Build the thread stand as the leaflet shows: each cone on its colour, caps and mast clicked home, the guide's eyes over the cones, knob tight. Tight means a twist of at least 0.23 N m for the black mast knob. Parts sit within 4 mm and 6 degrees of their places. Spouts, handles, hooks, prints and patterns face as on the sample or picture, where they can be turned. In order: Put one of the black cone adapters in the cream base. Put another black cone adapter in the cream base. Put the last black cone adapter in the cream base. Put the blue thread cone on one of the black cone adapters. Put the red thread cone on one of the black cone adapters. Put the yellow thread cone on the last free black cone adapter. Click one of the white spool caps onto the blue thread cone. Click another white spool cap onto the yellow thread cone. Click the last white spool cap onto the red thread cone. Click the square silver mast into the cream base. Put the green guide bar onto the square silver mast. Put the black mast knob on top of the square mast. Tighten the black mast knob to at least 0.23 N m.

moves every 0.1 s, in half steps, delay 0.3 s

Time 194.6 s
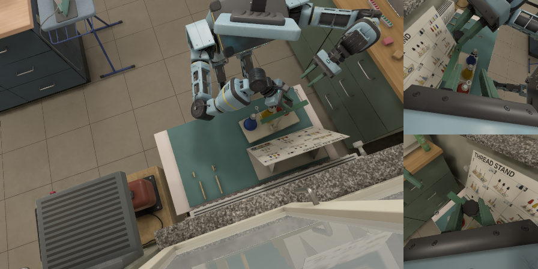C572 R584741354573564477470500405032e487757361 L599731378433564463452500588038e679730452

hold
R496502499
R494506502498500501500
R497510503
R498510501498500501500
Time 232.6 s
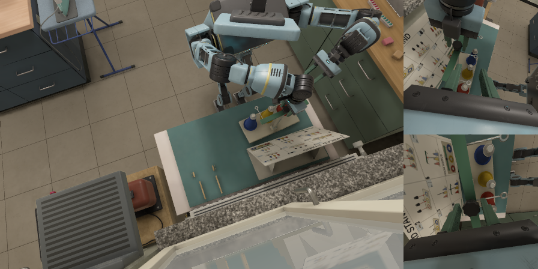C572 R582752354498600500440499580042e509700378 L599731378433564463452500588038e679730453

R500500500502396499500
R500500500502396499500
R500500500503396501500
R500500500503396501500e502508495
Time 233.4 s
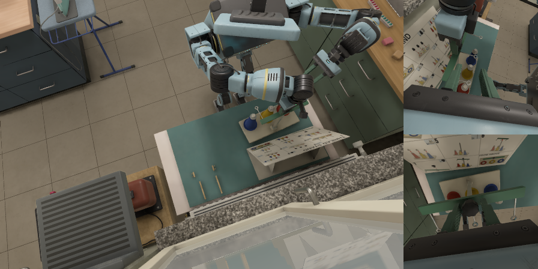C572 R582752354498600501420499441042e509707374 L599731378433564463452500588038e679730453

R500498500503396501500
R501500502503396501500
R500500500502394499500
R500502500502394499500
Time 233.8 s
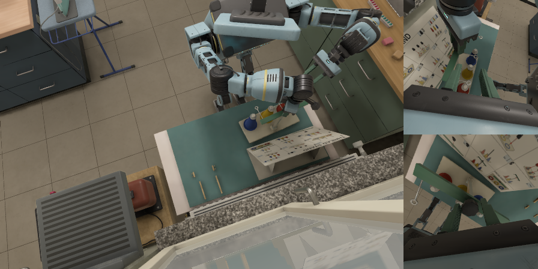C572 R582752354498600501485500401042e509710372 L599731378433564463452500588038e679730453

R500500500503396501500
R500500500501396502500
R502500499503396501500e502506499
R500500500503396501500
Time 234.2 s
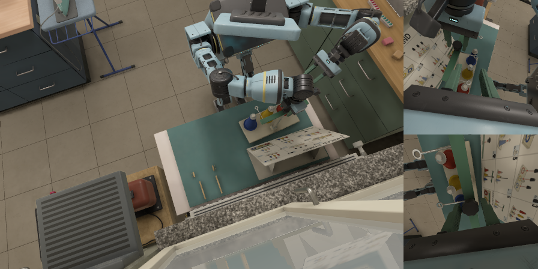C572 R582752354498600501552501414042e509712371 L599731378433564463452500588038e679730453

R500500500503394501500
R500500500503394501500
R500500500503396501500e500502500
R500500500503396501500
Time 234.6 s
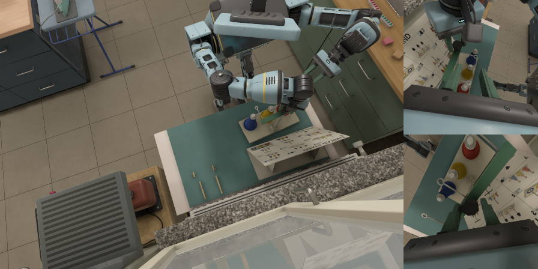C572 R582752354498600501597502475042e509714370 L599731378433564463452500588038e679730453

R500500500502400499500
R500500500502434499500
hold
hold
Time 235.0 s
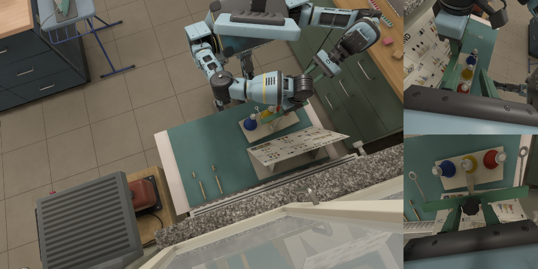C572 R582752354498600501586502552042e510716370 L599731378433564463452500588038e679730453

R501500502498500501460
R500500500498500501460
R500500500500500500461
hold
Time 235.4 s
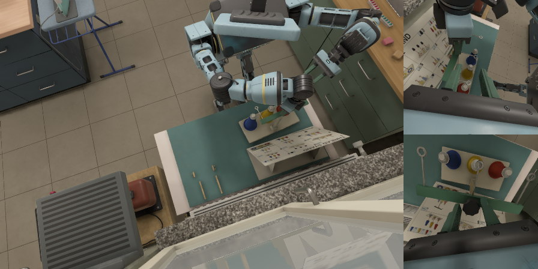C572 R582752354498600501567501574042e510717369 L599731378433564463452500588038e679730453

hold
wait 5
R500500500500544500500
R500500500499588498500e497488503
R500500500497604499500
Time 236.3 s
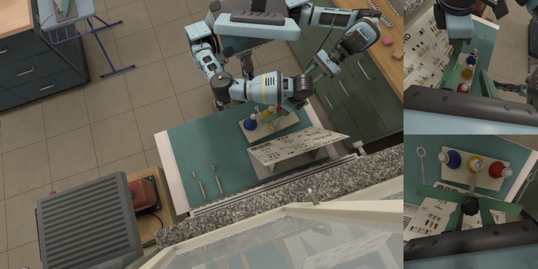C572 R582752354498600500567501574032e510717369 L599731378433564463452500588038e679730453

R499500498497604499500
R501500497497604499500
R501500497496604499500
R500500500494604500500e494482506
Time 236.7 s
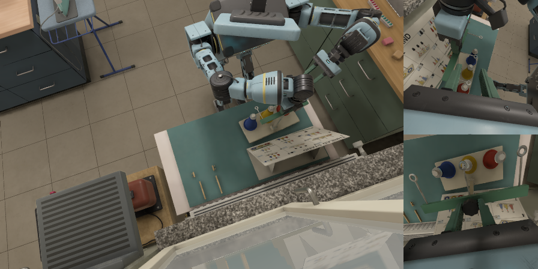C572 R582752354498600501595502532032e510715370 L599731378433564463452500588038e679730453

R499500498494606500500
R501500497496606499500
R501500497496604499500
R499500498494604500500e494482508
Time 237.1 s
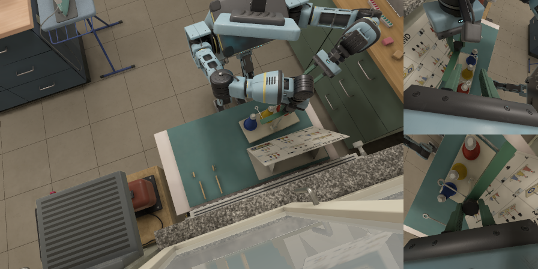C572 R582752354498600502585503447032e509712371 L599731378433564463452500588038e679730453

R499500498494606500500
R501500497492606501500
R501500497492604501500
R501502497492604501500e498476513
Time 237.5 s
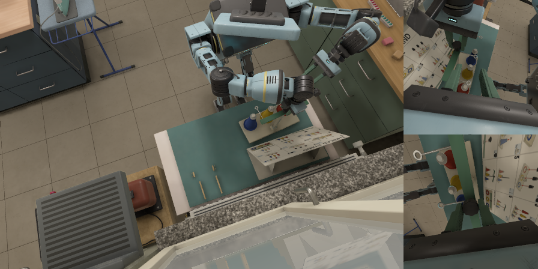C572 R582752355498600503532503405032e509710372 L599731378433564463452500588038e679730453

R501502497492606503500
R499502498492604503500
R499502496493604505500
R499502496493606505500
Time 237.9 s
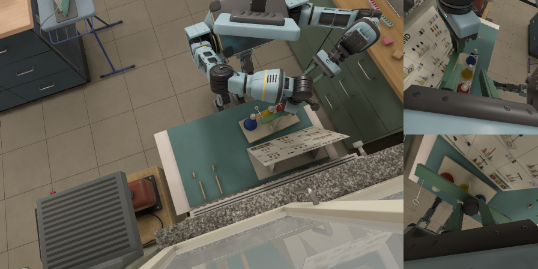C572 R582752355499600503447502415032e508706374 L599731378433564463452500588038e679730453

R499502498494604506500
R499502498496604506500e511476519
R499502498496606506500
R497502499498606505500
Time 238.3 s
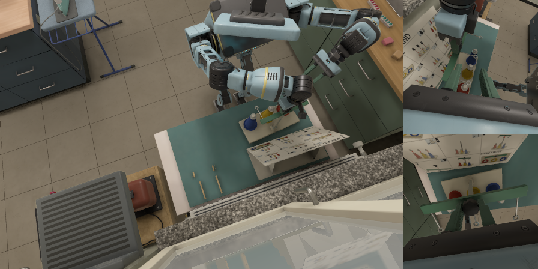C572 R582752355500600502405501468032e508703376 L599731378433564463452500588038e679730453

R497502499498604505500
R497502499498604505500
R497502499499604503500e514478523
R497502499499604503500
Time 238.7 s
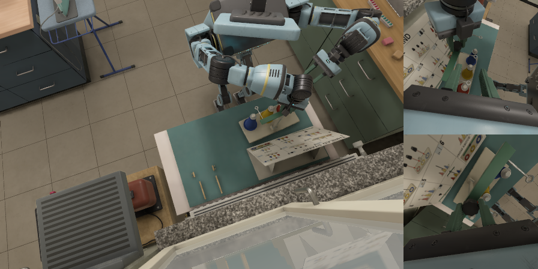C572 R582752354500600501415500553032e509698380 L599731378433564463452500588038e679730453

R497502499499598503510
R497502499499562503500
hold
R497502499499504503500
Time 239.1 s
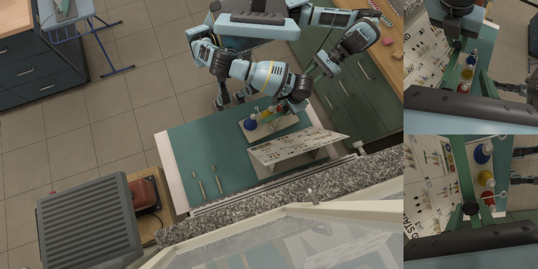C572 R582752354499600501468499595032e511694383 L599731378433564463452500588038e679730453

hold
R500500500
R503500501501490502500
R503500501501454502500e492522477
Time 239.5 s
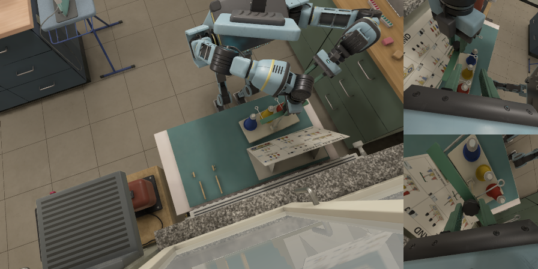C572 R582752354499600501496499600042e511693385 L599731378433564463452500588038e679730453

R500500500502416499500e484540459
R499500498502400499500
R499500498503396501500
R501498502503396501500
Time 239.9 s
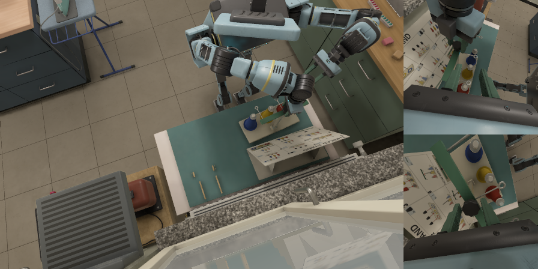C572 R582752354498600501481499598042e511695383 L599731378433564463452500588038e679730453

R501500502502396499500
R500502500502396499500
R499500498503396501500
R500500500503396501500
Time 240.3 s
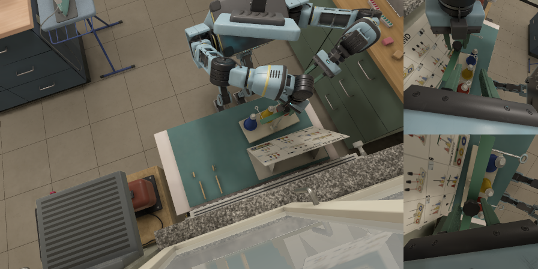C572 R582752354498600501418498558042e509701377 L599731378433564463452500588038e679730453

R500500500502396499500
R500500500502394499500
R500500500503394501500e501506497
R500500500503396501500
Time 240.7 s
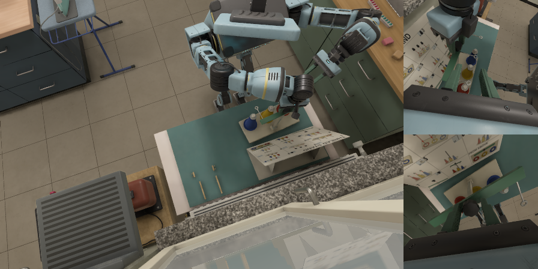C572 R582752354498600501401498483042e509706374 L599731378433564463452500588038e679730453

R503500501503396501500
R500502500502396499500e500510494
R500500500502394499500
R500498500501394502500
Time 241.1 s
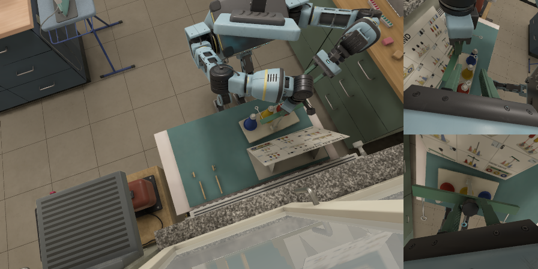C572 R582752354498600501442499418042e509708373 L599731378433564463452500588038e679730453

R500500500501396502500
R500500500503396501500
R500500500503396501500
R502500499503396501500
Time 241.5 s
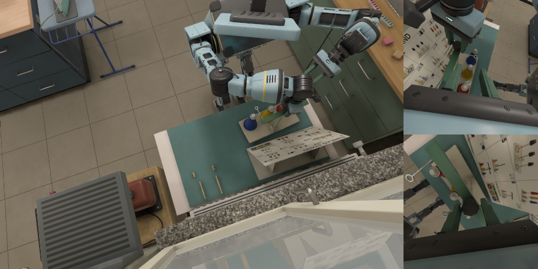C572 R582752354498600500517501402042e509711372 L599731378433564463452500588038e679730453

R500500500503396501500
R500502500503394501500e499506498
R500500500503394501500
R500498500503396501500
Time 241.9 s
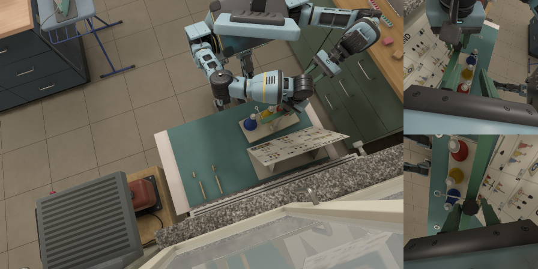C572 R582752354498600500582502442042e509714370 L599731378433564463452500588038e679730453

R500500500503396501500e499492503
R500502500503396501500
R500500500503402501500
R500500500502438499500
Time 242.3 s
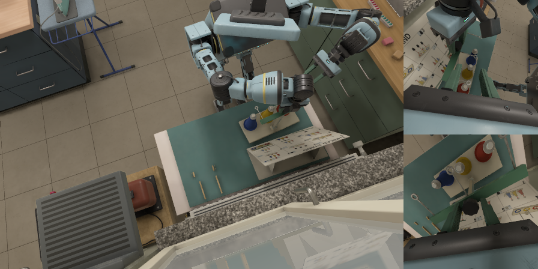C572 R582752354498600500599502517042e510716370 L599731378433564463452500588038e679730453

R500500500500478500500
hold
R500500500500500500460
R500500500500500500460
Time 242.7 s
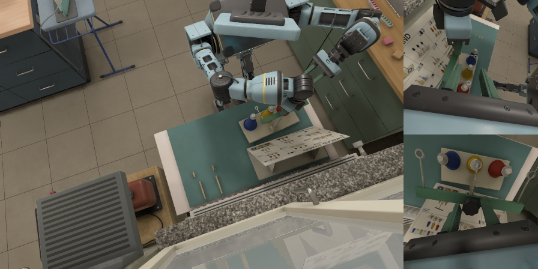C572 R582752354498600501567501574042e509716370 L599731378433564463452500588038e679730453

R500500500500500500465
hold
hold
hold
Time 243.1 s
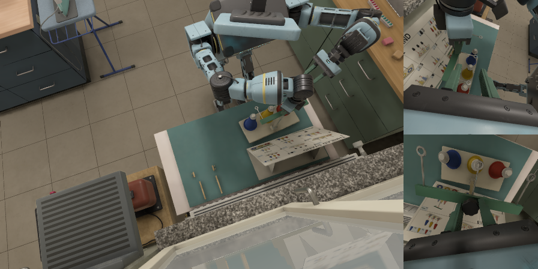C572 R582752354498600500567501574032e510716370 L599731378433564463452500588038e679730453

R500500500500544500500
R500500500499588498500
R500500500497604499500e496484506
R500500500497604499500
R500500500496606499500
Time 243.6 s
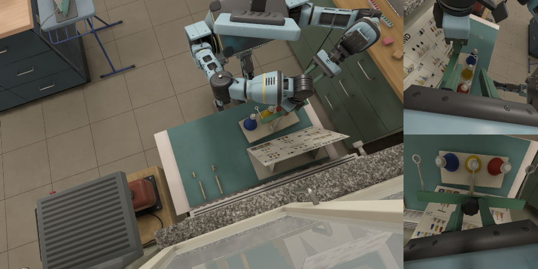C572 R582752354498600501582501558032e510716370 L599731378433564463452500588038e679730453

R500500500496604499500
R500500500496604499500
R500500500496606499500e496482508
R502500499496606499500
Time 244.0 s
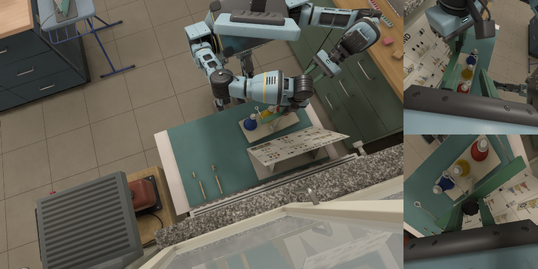C572 R582752354498600501599502483032e509713371 L599731378433564463452500588038e679730453

R502500499494604500500
R501500497494604500500
R501500497494604500500
R501502497494606500500e498476511
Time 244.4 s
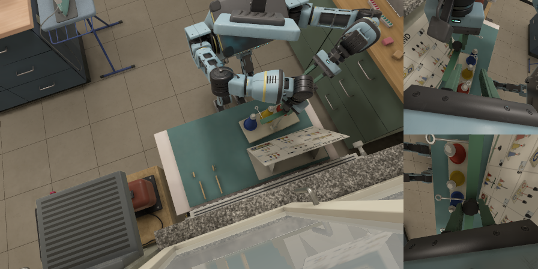C572 R582752354498600502549503413032e509710372 L599731378433564463452500588038e679730453

R501502497492606501500
R501502497492604503500
R501502497492604503500
R501502496492606503500
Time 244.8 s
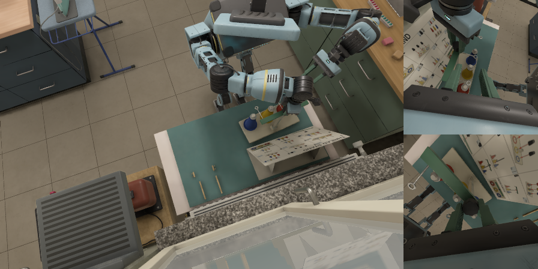C572 R582752355499600503483503401032e509707373 L599731378433564463452500588038e679730453

R499502496493606505500
R499502496493606505500e509472520
R499502496494606506500
R499502496496604506500
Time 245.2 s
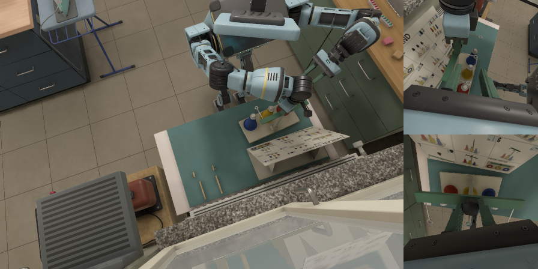C572 R582752355500600503413501451032e508703376 L599731378433564463452500588038e679730453

R499502496496604506500
R499502496496606506500
R497502497498606505500
R497502497498602505500e512492511
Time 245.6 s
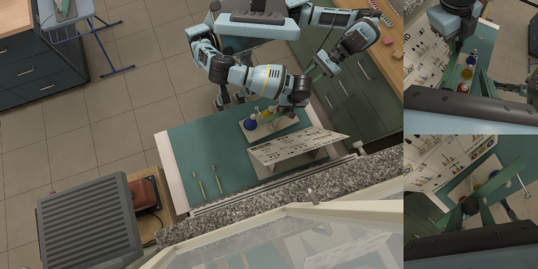C572 R582752355500600502401500517032e508699378 L599731378433564463452500588038e679730453

R497502497497600503500
R497502497499602503500
R497502499499600503510
R497502499499566503500
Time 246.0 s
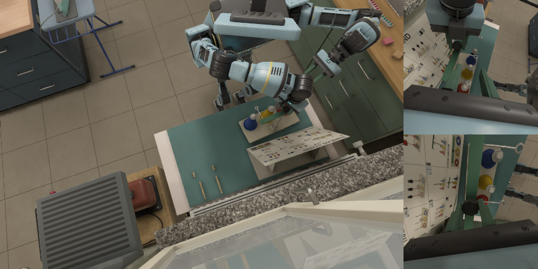C572 R582752354499600501449499586032e510695382 L599731378433564463452500587038e679730453

R497500499499526503500
hold
R500500500500494500500
R500500500500458500500e493520479
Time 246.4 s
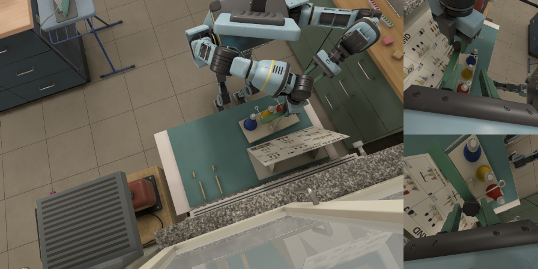C572 R582752354498600501496499600042e511693384 L599731378433564463452500588038e679730453

R500500500503420501500e487540462
R500500500503400501500
R502500499502396499500
R500500500502396499500
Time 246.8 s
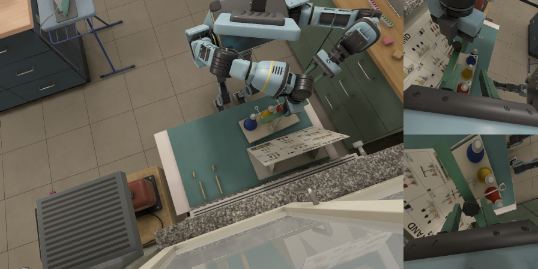C572 R582752354498600500475499597042e511695383 L599731378433564463452500588038e679730453

R500500500503396501500
R500500500503394501500
R502500499502394499500
R500500500502396499500
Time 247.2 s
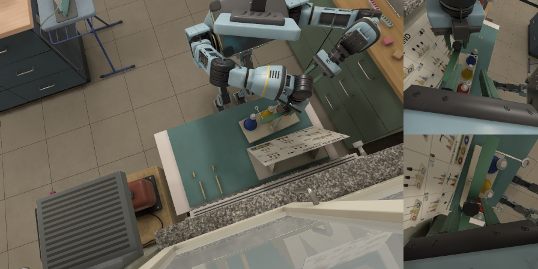C572 R582752354498600501415498552042e509701377 L599731378433564463452500588038e679730453

R500500500503396501500
R500500500503396501500
R500502500502396499500e498508494
R500500500502396499500
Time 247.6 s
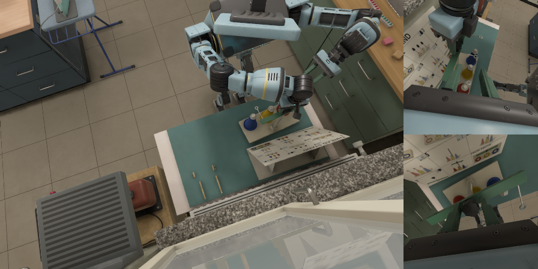C572 R582752354498600501403498476042e508706374 L599731378433564463452500588038e679730453

R500500500503394501500
R500500500503394501500
R500500500502396499500e501506496
R500500500502396499500
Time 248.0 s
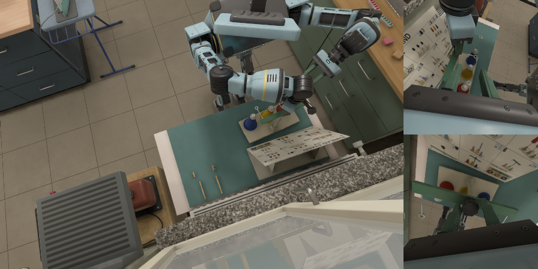C572 R582752354498600501448500415042e508708373 L599731378433564463452500588038e679730453

R501500502501396502500
R500500500501396502500
R500500500503394501500
R500500500503396501500
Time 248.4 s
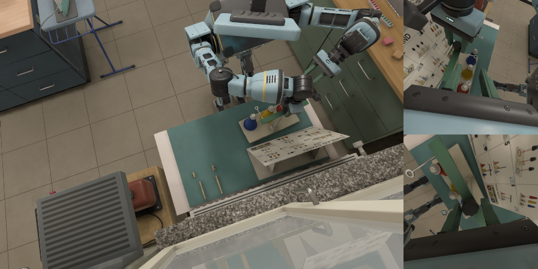C572 R582752354498600500533501406042e509712371 L599731378433564463452500588038e679730453

R500500500503396501500
R500500500503396501500
R502500499503396501500
R500500500503394501500e502502499
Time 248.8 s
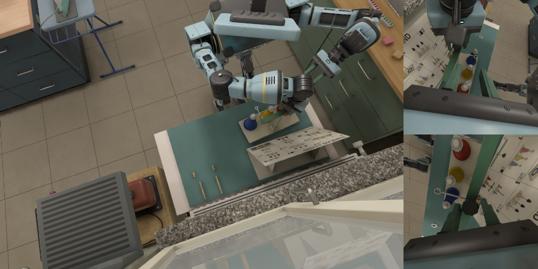C572 R582752354498600500585502448042e509714370 L599731378433564463452500588038e679730453

R500500500503394501500e495490504
R500500500503396501500
R500500500503400501500
R500502500502434499500
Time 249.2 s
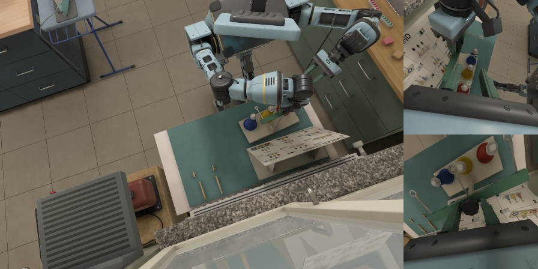C572 R582752354498600500594502534042e509715370 L599731378433564463452500588038e679730453

R500500500500476500500
hold
R500500500500500500460
R500500500500500500460
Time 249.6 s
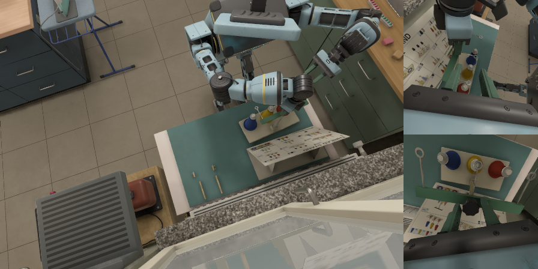C572 R582752354498600501567501574042e509717369 L599731378433564463452500588038e679730453

R500500500500500500460
hold
hold
hold
